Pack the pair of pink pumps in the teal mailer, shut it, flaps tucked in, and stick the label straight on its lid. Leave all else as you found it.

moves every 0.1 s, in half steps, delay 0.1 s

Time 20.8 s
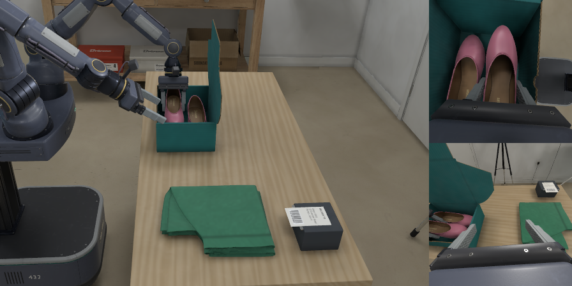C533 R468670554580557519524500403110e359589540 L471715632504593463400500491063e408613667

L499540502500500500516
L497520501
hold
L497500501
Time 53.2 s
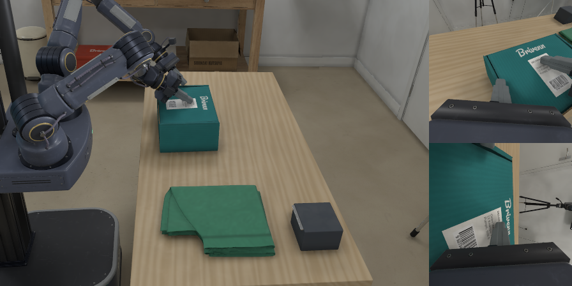C533 R488701632581557511557418508000e448625560 L481700667570566472463500407000e378615697

R449504492
R448504494
R446504493
R447504491
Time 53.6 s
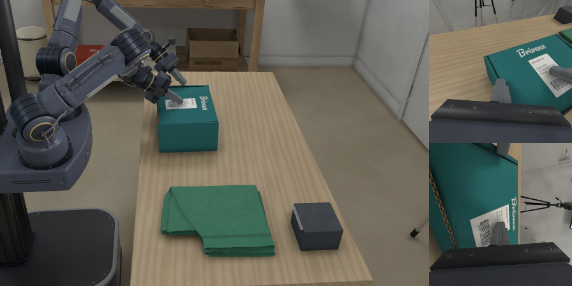C533 R478701630582557511556418508000e446623561 L481700667570566472463500407000e378615697

R449504492
R453504493e497502510
R466504494
hold
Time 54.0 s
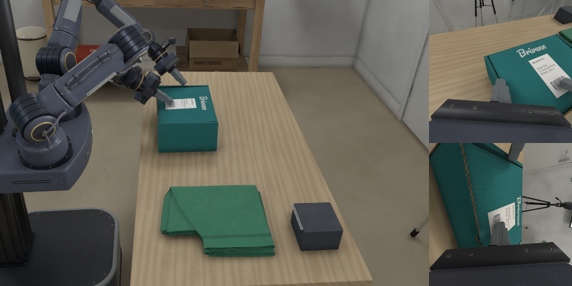C533 R469701629581557511556418508000e444622564 L480700667570566472463500407000e378615697

hold
hold
R486474496500500504513 L479472499506500513518
R476448493499500509532 L461444500511500525536
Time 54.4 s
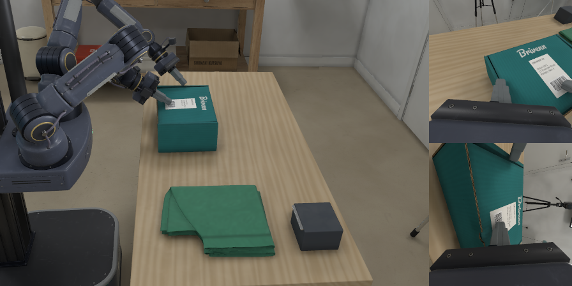C533 R469701629581557511557418508000e444622564 L480700667569567472463500407000e378615697

R463438484499500509500 L436436501512500526500
R455450478498500508540 L417456506509500524540e444438431
R447456475499500506540 L404466512508500521540e438446428
R445462471500500507540 L403470509508500521540e448444412
